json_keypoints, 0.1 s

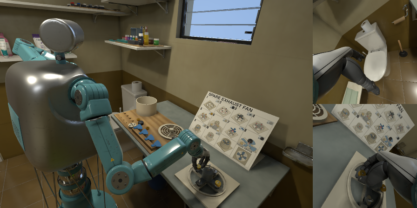R 377 -562 47, -1 0 -100, 94 -33 -1, 17, tips 14 31 124, 23 63 125, 6 63 125. L 365 446 157, 0 0 -100, -91 -42 0, 96, tips 15 12 123, 21 -106 124, 4 -106 125. Base. Camera -194 -767 627, 69 59 -42, 66 -75 4
{"right": {"points": [377.7, -562.0, 167.1, 359.1, -555.6, 47.2, 394.1, -567.8, 46.9], "thumb": [14.3, 30.8, 124.3], "index": [23.2, 63.2, 125.0], "middle": [6.4, 62.5, 124.5]}, "left": {"points": [364.7, 446.7, 276.8, 312.5, 421.8, 156.7, 417.5, 471.0, 156.9], "thumb": [15.2, 11.9, 123.1], "index": [21.2, -105.6, 124.3], "middle": [4.1, -106.2, 125.3]}, "base": [0.0, 0.0, 0.000]}

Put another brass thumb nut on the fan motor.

{"right": {"points": [377.7, -562.3, 167.1, 369.7, -554.2, 47.1, 385.5, -570.4, 47.1], "thumb": [15.3, 33.8, 124.3], "index": [23.2, 62.2, 125.0], "middle": [6.4, 61.5, 124.5]}, "left": {"points": [365.3, 446.6, 276.7, 313.0, 421.6, 156.7, 418.0, 470.8, 156.7]}}
